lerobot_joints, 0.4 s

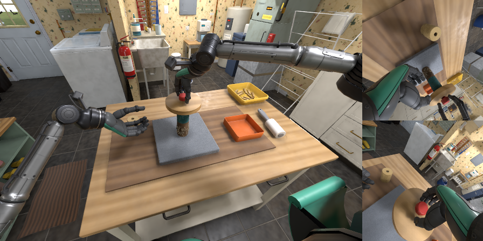R joints 109 55 -105 105 74 -60 47, 545 -193 254, -1 0 -100, 99 15 -1, 47, tips 15 16 125, 21 77 125, 4 78 126, -12 78 122, -27 80 109. L joints 36 23 -30 99 71 -71 135, 519 -24 223, 20 -98 3, -12 0 99, 42, tips 15 -18 124, 21 -75 125, 4 -76 126, -12 -76 122, -27 -78 109. Torso joints 349. Base. Head -19 40. Camera 95 -28 554, 70 -25 -67, -32 -95 1
{"right_j1.pos": 109.1, "right_j2.pos": 55.5, "right_j3.pos": -104.6, "right_j4.pos": 104.5, "right_j5.pos": 73.6, "right_j6.pos": -60.0, "right_j7.pos": 46.8, "right_grip.pos": 49, "right_thumb_x.pos": 14.9, "right_thumb_y.pos": 15.9, "right_thumb_z.pos": 124.7, "right_index_x.pos": 21.4, "right_index_y.pos": 77.3, "right_index_z.pos": 125.3, "right_middle_x.pos": 4.0, "right_middle_y.pos": 77.8, "right_middle_z.pos": 125.8, "right_ring_x.pos": -12.4, "right_ring_y.pos": 78.3, "right_ring_z.pos": 121.9, "right_little_x.pos": -27.2, "right_little_y.pos": 80.3, "right_little_z.pos": 108.8, "left_j1.pos": 35.5, "left_j2.pos": 23.3, "left_j3.pos": -29.8, "left_j4.pos": 99.2, "left_j5.pos": 71.4, "left_j6.pos": -71.2, "left_j7.pos": 135.0, "left_grip.pos": 44, "left_thumb_x.pos": 15.2, "left_thumb_y.pos": -18.3, "left_thumb_z.pos": 124.5, "left_index_x.pos": 21.0, "left_index_y.pos": -74.9, "left_index_z.pos": 125.1, "left_middle_x.pos": 4.1, "left_middle_y.pos": -75.5, "left_middle_z.pos": 125.8, "left_ring_x.pos": -12.4, "left_ring_y.pos": -76.1, "left_ring_z.pos": 121.7, "left_little_x.pos": -27.5, "left_little_y.pos": -77.7, "left_little_z.pos": 108.9, "t1.pos": 349.1, "forward.pos": 0.0, "left.pos": 0.0, "turn_left.pos": 0.0, "pan.pos": -18.9, "tilt.pos": 40.0}

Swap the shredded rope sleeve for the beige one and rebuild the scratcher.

{"right_j1.pos": 110.9, "right_j2.pos": 39.3, "right_j3.pos": -107.7, "right_j4.pos": 97.8, "right_j5.pos": 67.3, "right_j6.pos": -89.2, "right_j7.pos": 100.0, "right_grip.pos": 49, "right_thumb_x.pos": 14.6, "right_thumb_y.pos": 15.2, "right_thumb_z.pos": 124.7, "right_index_x.pos": 21.4, "right_index_y.pos": 77.3, "right_index_z.pos": 125.3, "right_middle_x.pos": 4.0, "right_middle_y.pos": 77.9, "right_middle_z.pos": 125.7, "right_ring_x.pos": -12.4, "right_ring_y.pos": 78.3, "right_ring_z.pos": 121.9, "right_little_x.pos": -27.1, "right_little_y.pos": 80.6, "right_little_z.pos": 109.7, "left_j1.pos": 35.5, "left_j2.pos": 23.3, "left_j3.pos": -29.8, "left_j4.pos": 99.1, "left_j5.pos": 71.4, "left_j6.pos": -71.2, "left_j7.pos": 135.0, "left_grip.pos": 44, "left_thumb_x.pos": 15.3, "left_thumb_y.pos": -18.0, "left_thumb_z.pos": 124.5, "left_index_x.pos": 21.0, "left_index_y.pos": -74.2, "left_index_z.pos": 125.4, "left_middle_x.pos": 4.1, "left_middle_y.pos": -75.5, "left_middle_z.pos": 125.9, "left_ring_x.pos": -12.4, "left_ring_y.pos": -75.9, "left_ring_z.pos": 121.6, "left_little_x.pos": -27.4, "left_little_y.pos": -78.3, "left_little_z.pos": 108.9, "t1.pos": 350.0, "forward.pos": 0.0, "left.pos": 0.0, "turn_left.pos": 0.0, "pan.pos": -18.8, "tilt.pos": 40.0}
